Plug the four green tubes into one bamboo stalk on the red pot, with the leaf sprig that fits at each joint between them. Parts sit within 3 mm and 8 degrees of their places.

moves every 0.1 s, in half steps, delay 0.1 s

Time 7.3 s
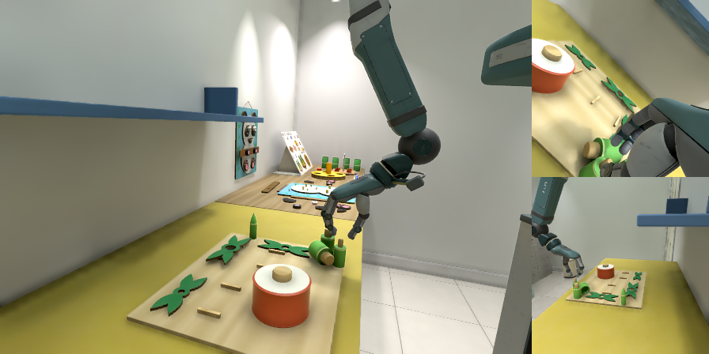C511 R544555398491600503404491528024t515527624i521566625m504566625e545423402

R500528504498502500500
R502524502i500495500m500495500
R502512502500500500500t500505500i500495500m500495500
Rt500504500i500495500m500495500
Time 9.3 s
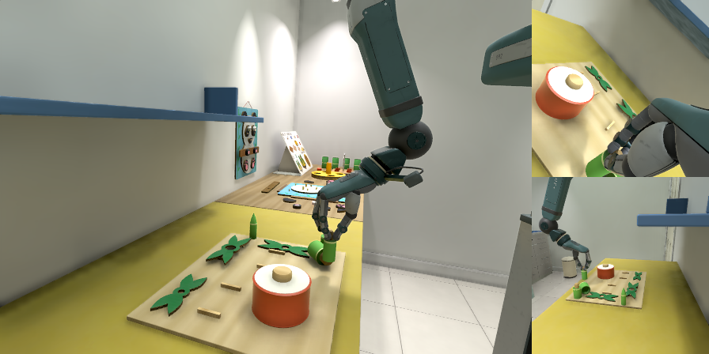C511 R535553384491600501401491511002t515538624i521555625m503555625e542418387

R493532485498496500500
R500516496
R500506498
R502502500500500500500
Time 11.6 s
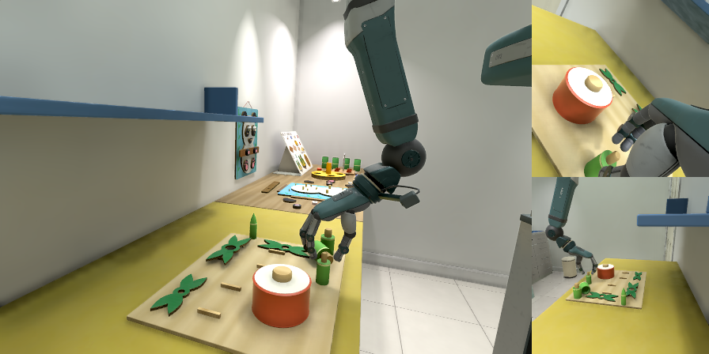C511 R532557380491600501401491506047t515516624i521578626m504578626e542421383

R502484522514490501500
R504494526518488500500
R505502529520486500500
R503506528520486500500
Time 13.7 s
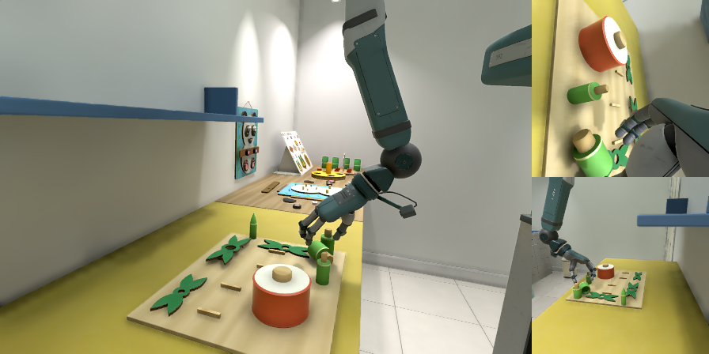C511 R535561402485588544405500468058t515510624i521583626m504583626e544428397

R498538498t500506500i500496500m501494500
R500536500500500500500
R500524500i500496500m500494500
R500512500t500504500i500495500m500494500
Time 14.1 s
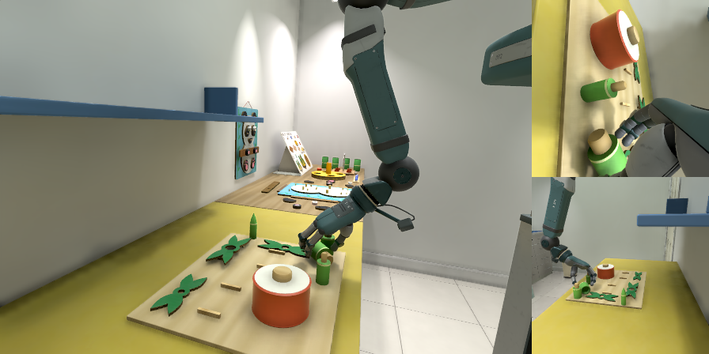C511 R534568402485588545405500467050t515514624i521580626m504579626e544435397

Rt500504500i500495500m500494500
Rt500504500i500494500m500494500
Rt500504500i500494500m500494500
Rt500499500i500493500m500499500
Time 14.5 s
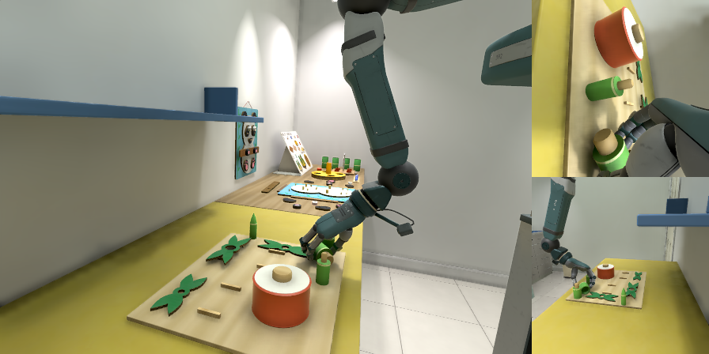C511 R534569402485588545405500467040t515518624i521575626m504572626e544436397

Ri500493500m500500499
Rt500504499i500497499m500497498
Rt501514498i500494498m500494498
Rt501521496i500490497m500492498
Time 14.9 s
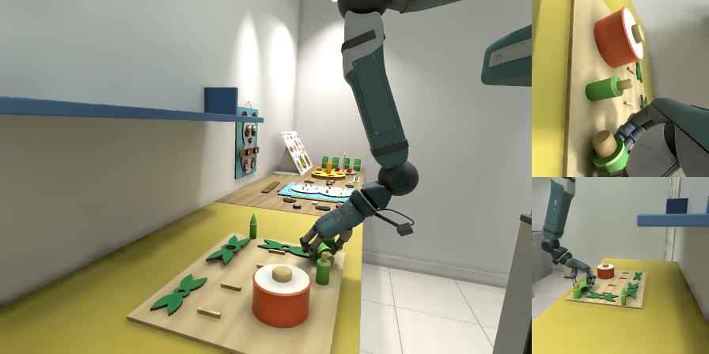C511 R534569402485588545405500467038t515517624i521569626m504570625e544436397

Rt501522495i500488496
R500498500
R500488500m500492498
R500474500i499488497
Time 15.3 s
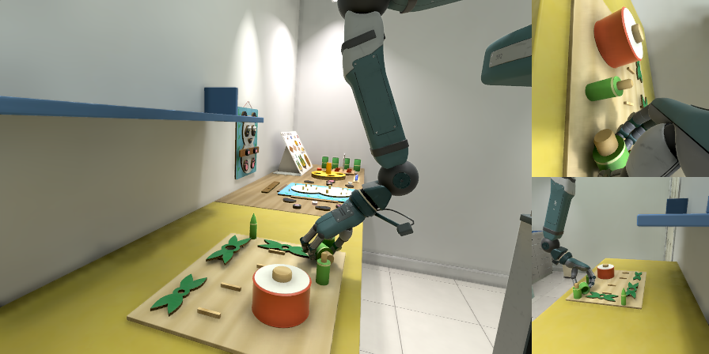C511 R534569402485588545405500467035t515520624i521569625m504569625e544436397

R500448500
R498428498498502500500
R497428492494506503500
R493442487487510507500
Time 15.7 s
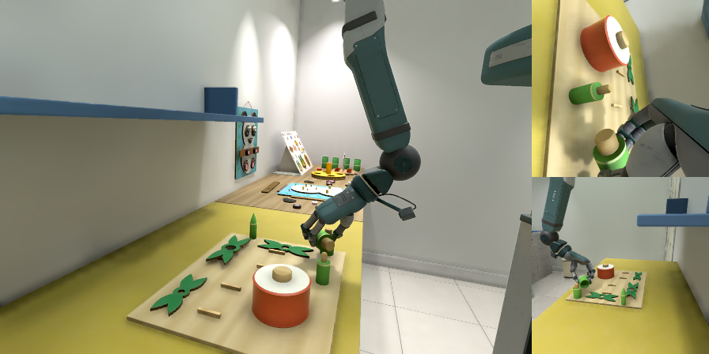C511 R534559401485588544405500468035t515520624i520570625m504569625e543426397

R489466485483514509500
R487484483481516510500
R488494481481516510500
R488496481481514510500
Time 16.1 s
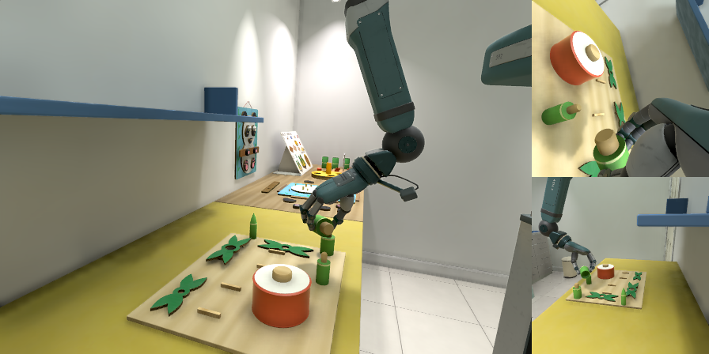C511 R532551398483592535403491477035t515520624i520570625m504569625e543419394

R490496481481514510500
R490496481481514510500
R490496481479514510500
R488498481479514510500
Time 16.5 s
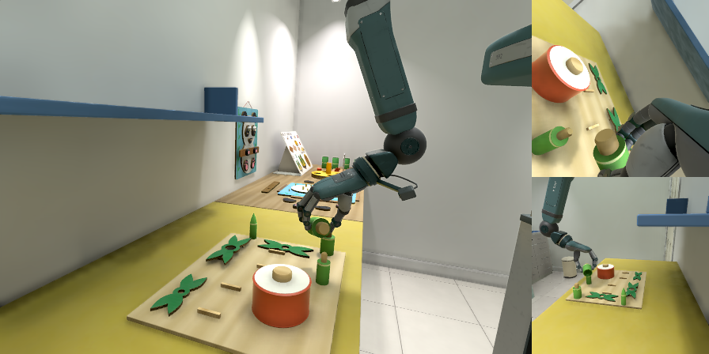C511 R530550394479595524402481489035t515520624i520570625m504569625e543420392

R488496481479514510500
R488496481479512510500
R490496481479512510500
R490496481479512510500
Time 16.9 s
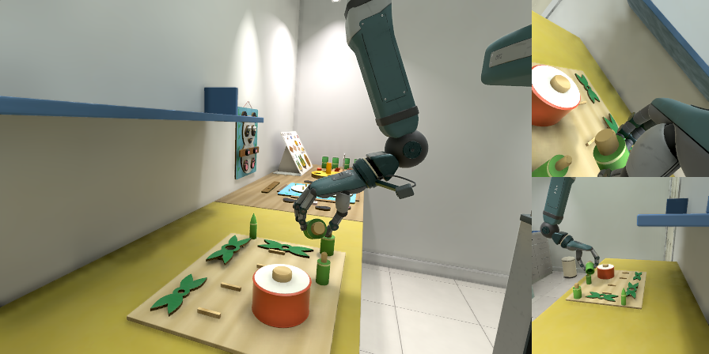C511 R527549388474596510404473504035t515520624i520570625m504569625e542422389

R490498481477512508500
R490498481477512508500
R490498481477512508500
R490496481477512510500
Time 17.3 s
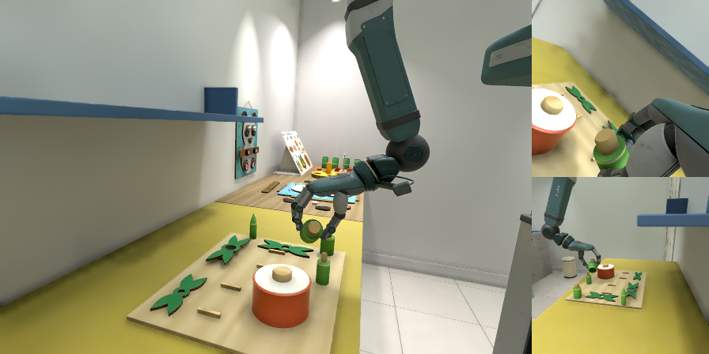C511 R525549385469595499406469516035t515520624i520570625m504569625e542423387

R488496481477512510500
R490498481477510508500
R490498481477510508500
R490498481475510508500
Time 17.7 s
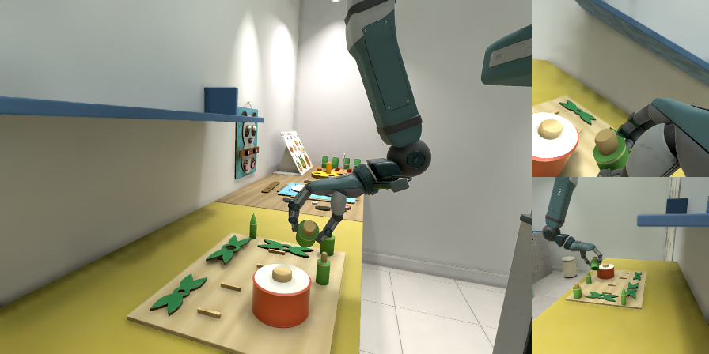C511 R522548380462592486410467529035t515520624i520570625m504569625e542426384

R490498481475510508500
R490498481475510508500
R490498481475510508500t501520496m501491497
R489498483475510508500
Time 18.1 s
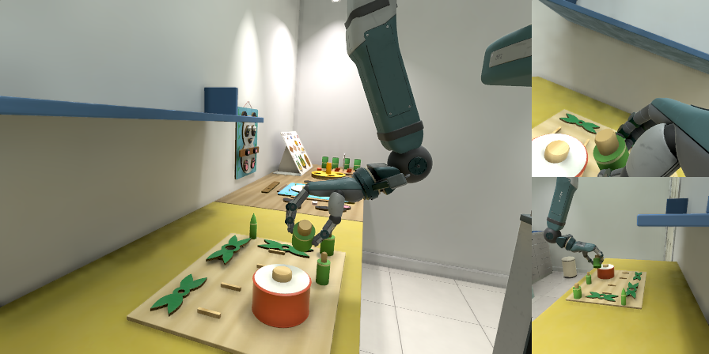C511 R519547375455585472415469544035t515520624i520570625m504569625e541429381

R487498483475508508500
R488498481475508508500
R490498481475508506500
R490498481475508506500
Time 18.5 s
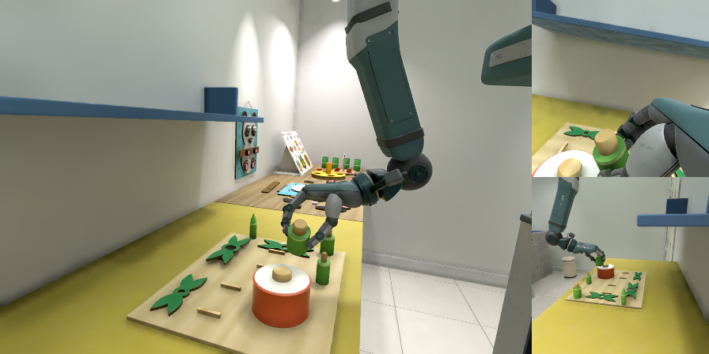C511 R517547371449577462420473553035t515520624i520569625m504569625e541431379

R490498481475508506500
R490500481475506506500
R490500481475506506500
R488498481473506508500
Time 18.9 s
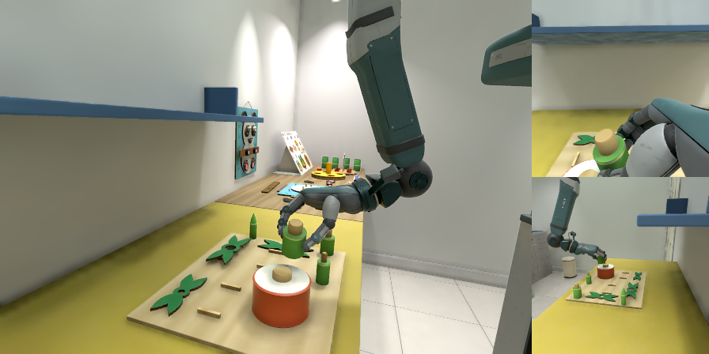C511 R514546367444567452424480561035t515520624i520569625m504569625e542434376

R490498481473506506500
R490500481473506506500
R490502481474506504500
R489504483478504504500
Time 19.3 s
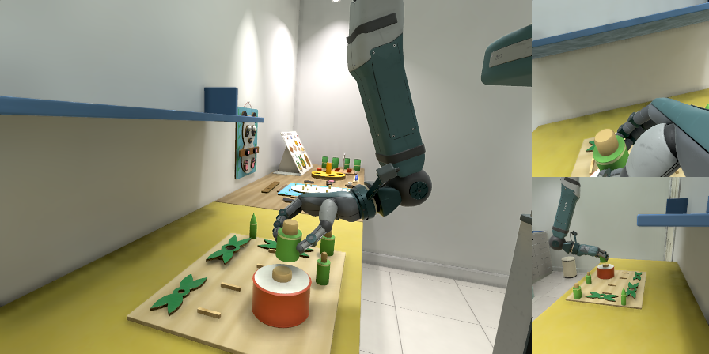C511 R512545362439554443427490568035t515520624i520569625m504569625e542437373

R493512487484502503500
R497518494492502501500
hold
hold
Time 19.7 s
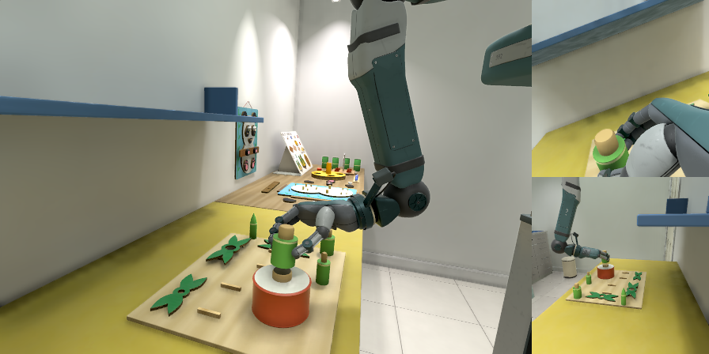C511 R510548359436546438429497570035t515520624i520569625m504569625e543442371

R500500500500500500500
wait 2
R500502502
R500502502502500496500
R498504500505498492500
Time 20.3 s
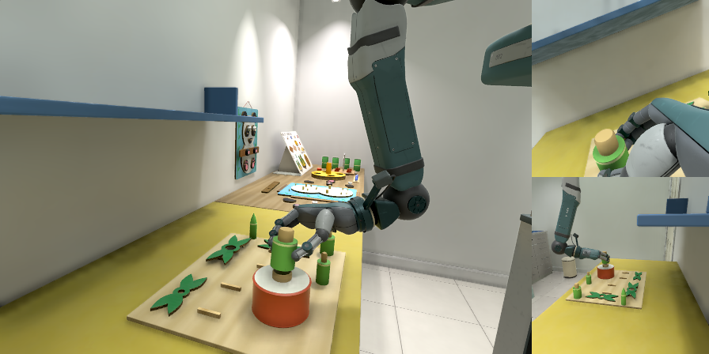C511 R510548359436546438429497570035t515520624i520569625m504569625e543442371

R498506500507498491500
R498506500507498493500
R498504500505498494500
R498506500
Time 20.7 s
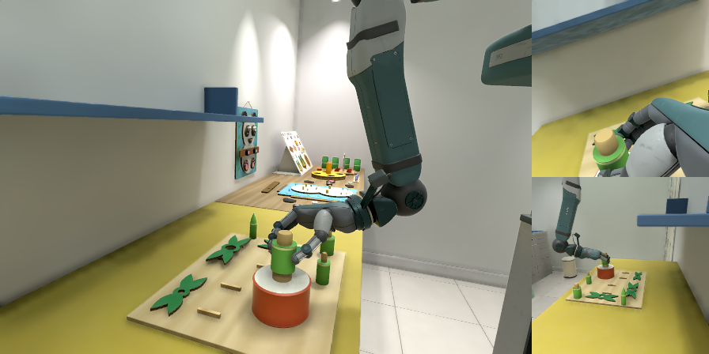C511 R510550359440552439428498569035t515520624i520569625m504569625e542439371

R500512500
R500514500
R500512500
R502508502
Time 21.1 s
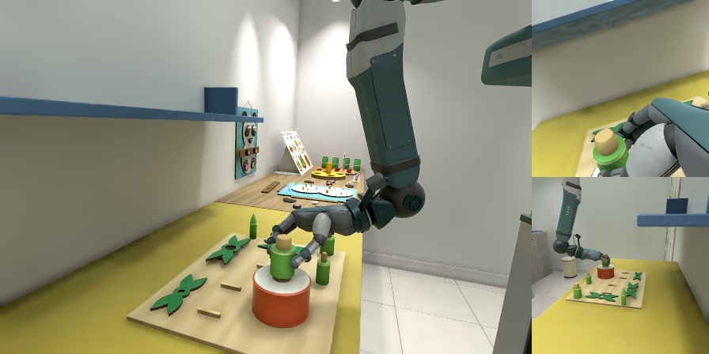C511 R510551359441553439428498569035t515520624i520569625m504569625e543441371

hold
hold
R500502500
Rt501522495m500490496
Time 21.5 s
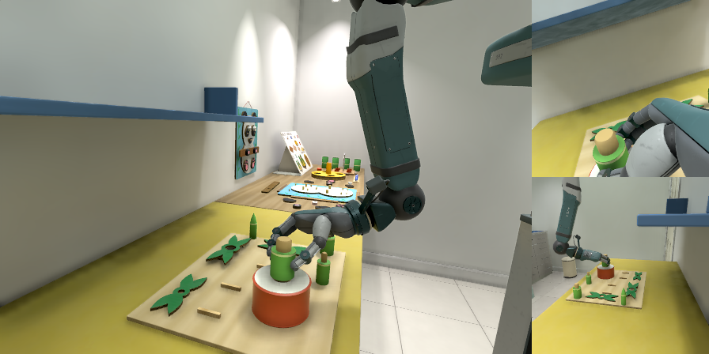C511 R510552359441553439428498569035t516520624i521569625m504569625e543442371

R500508500t501524494i500486497
R498512498m500489496
R498516498
R500514498
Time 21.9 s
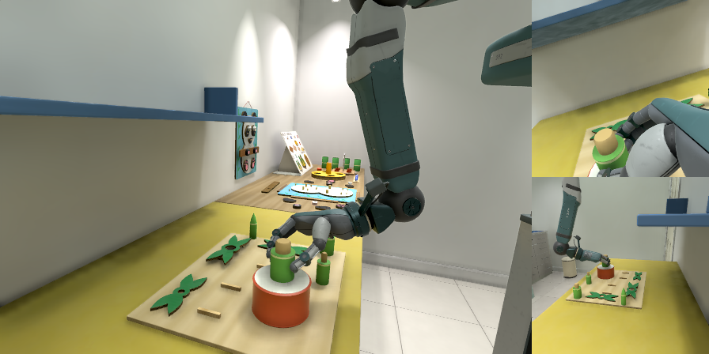C511 R510553359441553439428498569034t516520624i521569625m504569625e543443371

R500512500
hold
hold
hold
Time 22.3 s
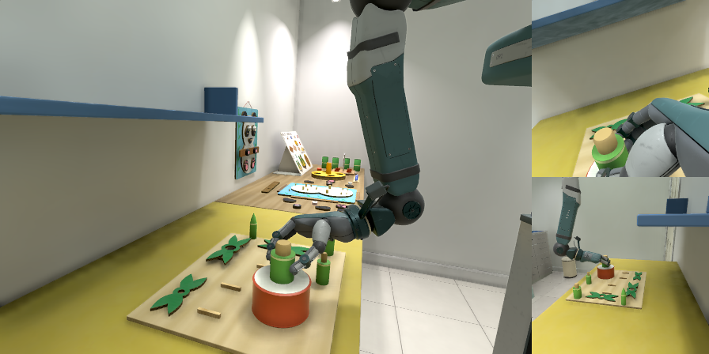C511 R510554359440552439428498569034t517520624i522569625m504568625e543444371

R500506500t501535489i499480494m500487495
R500502500t500530492i499483495m500489496
R500502500t500510498i499494499m500496499
R500500500t500498500i500501500m500501500
Rt501496500i500503500m500503500
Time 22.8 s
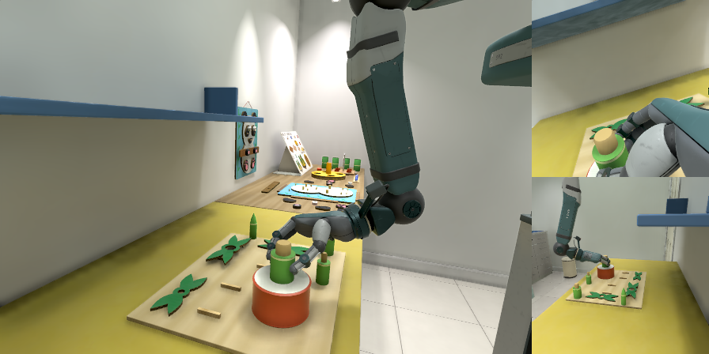C511 R510554359441552439428498569034t517520624i522569625m504569625e543444371

Rt501495500i500505500m500505500
Rt499489500i500514500m500514500
R500498502t499495500i500508500m500508500
R504486504t498496500i500508500m500508500
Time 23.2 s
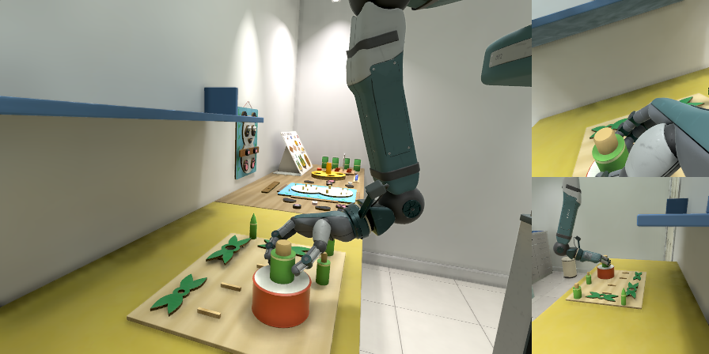C511 R510554359441553439428499569048t517513624i522576626m504576625e543443371

R509468509500502500500
R513440513500504500500
R514420517
R504422518506502499500
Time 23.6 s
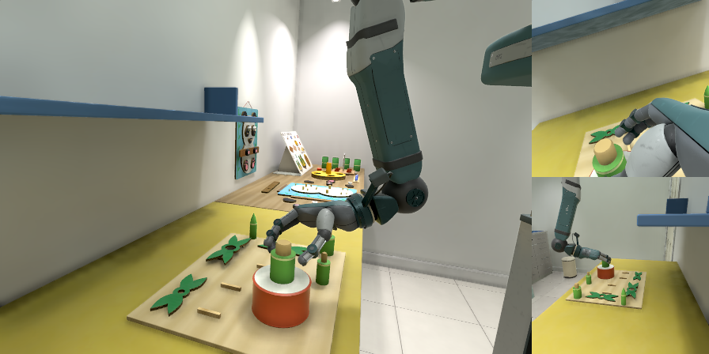C511 R511547361440553440429499570059t515510624i522584626m504583625e542437372

R492440521512500495500
R482472526517498491500
R477500530519498490500
R475516532521496490500
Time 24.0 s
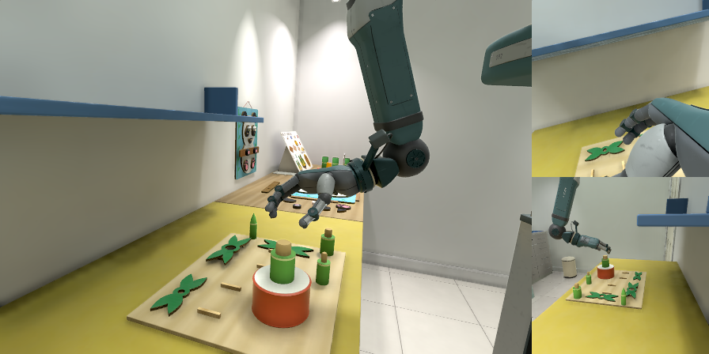C511 R511535366442560445429495570059t515509624i522584626m504583625e542422376

R475518534523496490500
R475518536521496490500
R475518536521496488500
R475518534521494488500
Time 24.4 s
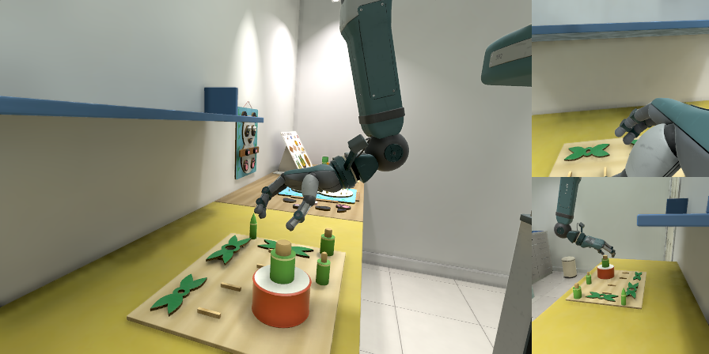C511 R506539373448571453427490567059t515509624i522584626m504583625e542420381

R475518534521494488500
R473518534519492488500
R475518536519492486500
R475518536519492486500
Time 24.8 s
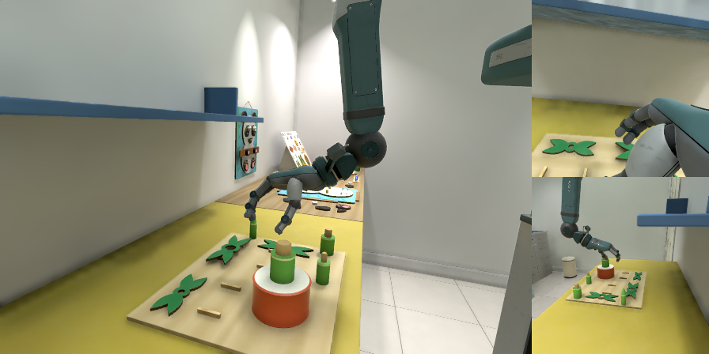C511 R500544381458583464422487561059t515509624i522584626m504583625e542418386

R475518536519492488500
R475518536517490487500
R475520534517490486500
R473520536517490486500
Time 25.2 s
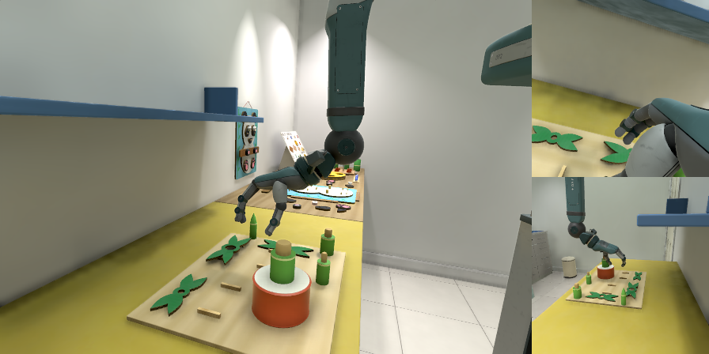C511 R495548388467590472417487555059t515509624i522584626m504583625e543418389

R475520536517488487500
R475518534515488487500
R475518534515488485500
R475520536515488485500
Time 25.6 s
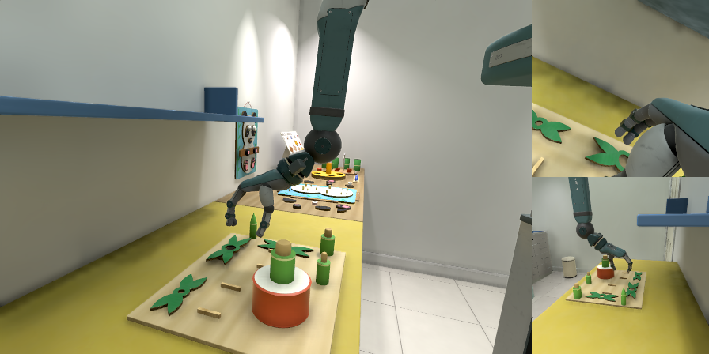C511 R490552395478596481412489546059t515509624i522584626m504583625e543419392

R475520536515486487500
R475520534513486487500
R475520534513486485500
R475522534513486487500
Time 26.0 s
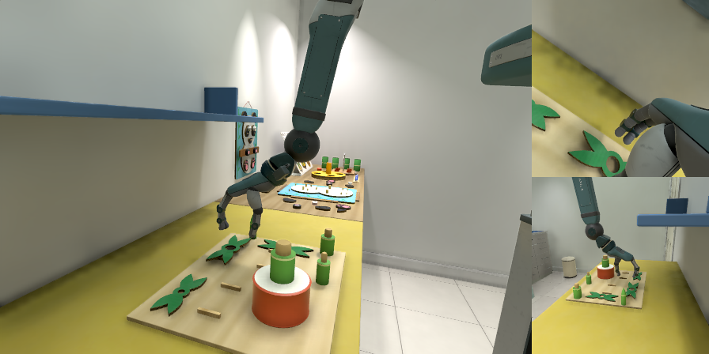C511 R484558403491599491407495535059t515509624i522584626m504583625e543424396

R477524530511486489500
R486526521507492493500
R493526511504496496500
R500518504
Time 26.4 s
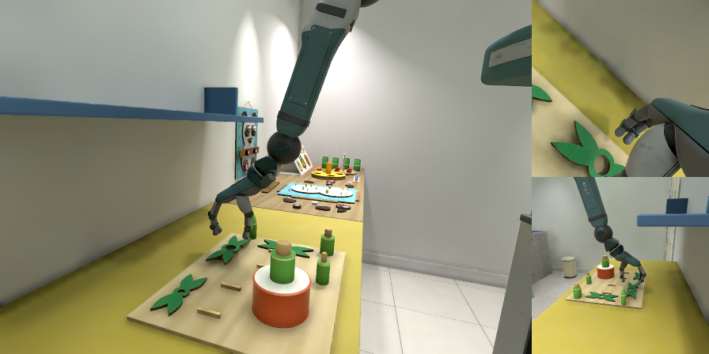C511 R481563409499600497404500528059t515509624i522584626m504583625e544430398

hold
hold
R500512500
R500526500t500507500i500496500m500495501
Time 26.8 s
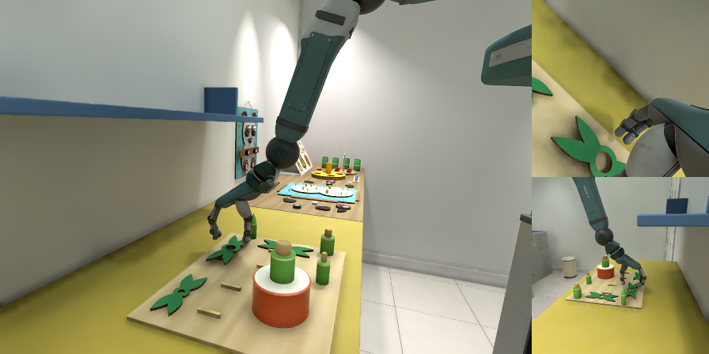C511 R481564409499600498404500527059t515509624i522584626m504583625e544431398

R500534500
R500532500i500495500m500495500
R500520500t500505500i500495500m500494500
Ri500495500m500494500
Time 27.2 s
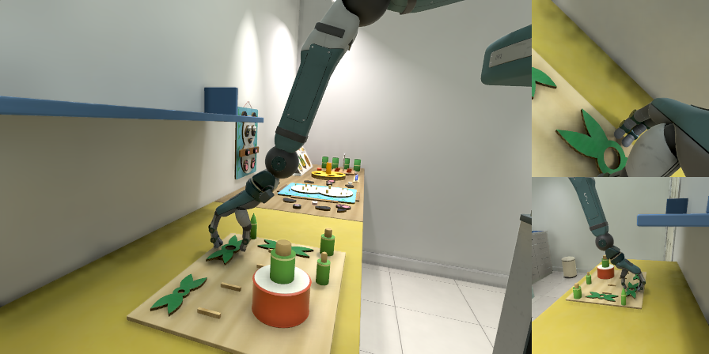C511 R481571409500600498404500527049t515515625i522580626m504579626e544437398

Rt500504500i500494500m500495500
Rt500504500i500494500m500494500
Rt500499500i500494500m500499500
Rt500504499i499497499m500498499
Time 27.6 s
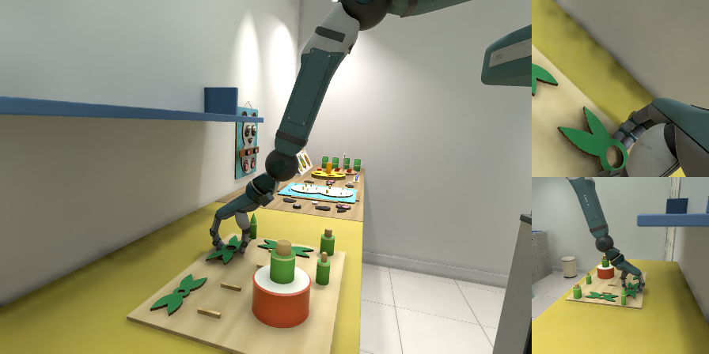C511 R481571409499600498404500527041t515518625i522574626m504573626e544438398

Rt500512497i499494498m500497498
Rt501520496i499491497m500495498
R500498500t501520496i500489497m500494498
R500484500m501493498
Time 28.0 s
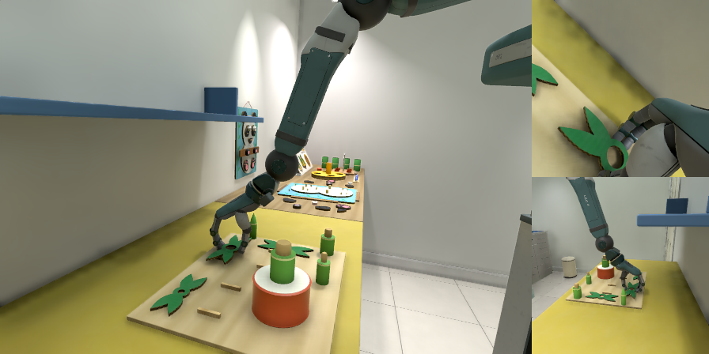C511 R481571409499600498404500527039t515519624i521573625m504573625e544438398

R500464498i500488498
R505436490500498500500
R514418477500496500500
R527420450500492500500
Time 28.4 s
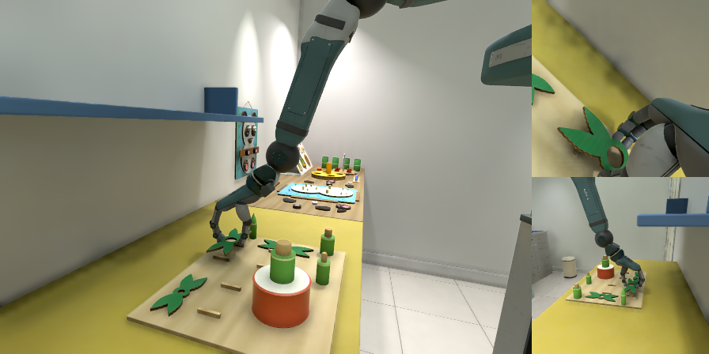C511 R481564408499600498404500527038t515519624i522572625m504573625e544431397

R541434425500488498500
R548448410500484498500
R551458404500482498500
R551462400500482498500
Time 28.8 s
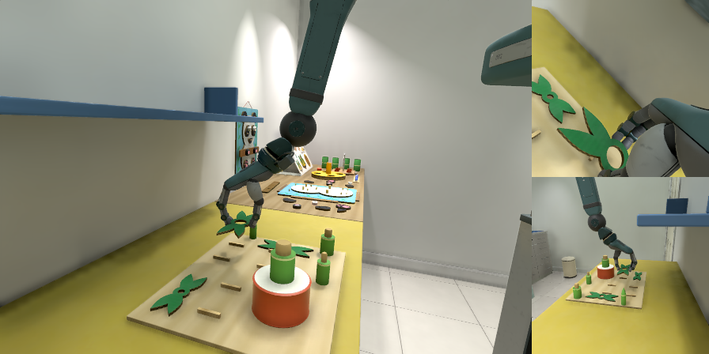C511 R490548393499600498401500517038t515519624i522572625m504573625e544410388

R551462400498480500500
R551462400500480500500
R553464400500478498500
R551472402500478498500
